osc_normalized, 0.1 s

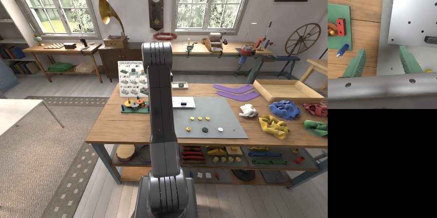R 710 38 165, 0 0 -100, 22 -98 0, 60. Base. Head 3 41. Camera -83 4 679, 75 3 -66, 5 -100 0

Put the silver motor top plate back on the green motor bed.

[0.001, -0.140, 0.001, 0.002, 0.001, -0.041, -0.09, 0.000, 0.000, 0.000, 0.000, 0.000]
